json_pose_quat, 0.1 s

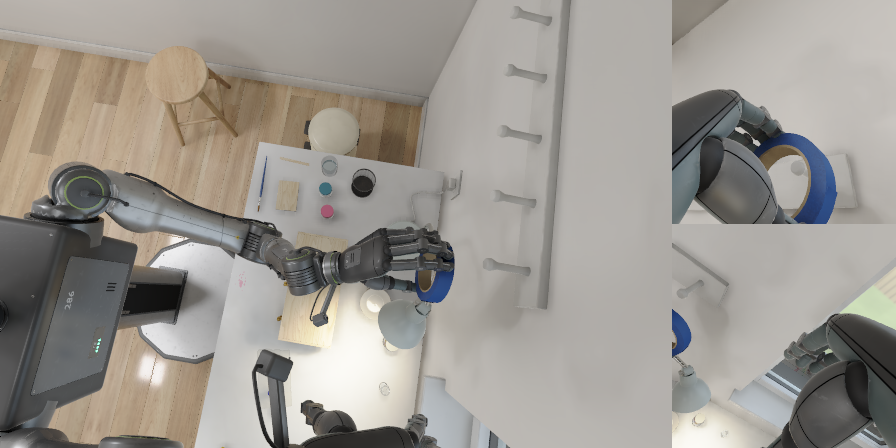R 710 2 913, 0 0 -100, 100 0 0, 114, tips 18 -13 147, 25 124 148, 5 125 149, -15 125 145, -33 123 122. L 814 203 704, 99 1 -17, -15 -40 -91, 100, tips 17 4 148, 25 -112 150, 4 -116 149, -15 -112 145, -33 -112 127. Camera 647 145 1422, -2 17 -99, 99 17 1
{"right": {"position": [0.710, 0.002, 0.913], "rotation": [0.000, 0.707, 0.707, -0.002], "gripper": 0.114, "thumb": [0.018, -0.013, 0.147], "index": [0.025, 0.124, 0.148], "middle": [0.005, 0.125, 0.149], "ring": [-0.015, 0.125, 0.145], "little": [-0.033, 0.123, 0.122]}, "left": {"position": [0.814, 0.203, 0.704], "rotation": [0.357, -0.639, 0.418, -0.538], "gripper": 0.100, "thumb": [0.017, 0.004, 0.148], "index": [0.025, -0.112, 0.150], "middle": [0.004, -0.116, 0.149], "ring": [-0.015, -0.112, 0.145], "little": [-0.033, -0.112, 0.127]}}

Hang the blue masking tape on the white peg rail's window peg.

{"right": {"rotation": [0.000, 0.707, 0.707, -0.001]}, "left": {"position": [0.818, 0.198, 0.719], "rotation": [0.365, -0.628, 0.409, -0.552], "gripper": 0.085, "thumb": [0.018, -0.041, 0.146], "index": [0.024, -0.085, 0.150], "middle": [0.005, -0.101, 0.149], "ring": [-0.014, -0.104, 0.146], "little": [-0.033, -0.114, 0.127]}}
